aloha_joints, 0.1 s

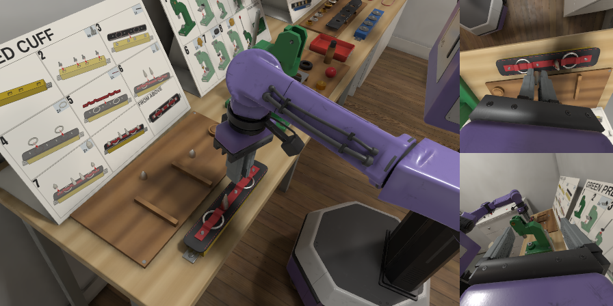R joints 126 39 35 88 61 -73 96, 562 -83 276, 2 100 -7, 98 -3 -21, 94. L joints 127 89 51 111 56 107 142, 425 437 87, 1 0 -100, 43 90 0, 14. Torso joints 687. Camera 303 857 574, 23 -67 -71, -91 -41 10
[2.222, 1.556, 0.894, 1.943, 0.979, 1.863, 2.485, 0.15, 2.196, 0.680, 0.618, 1.534, 1.071, -1.273, 1.674, 1.00, 0.687]

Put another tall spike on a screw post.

[2.206, 1.571, 0.877, 1.947, 0.973, 1.829, 2.519, 0.00, 2.197, 0.681, 0.618, 1.536, 1.070, -1.272, 1.673, 1.00, 0.687]
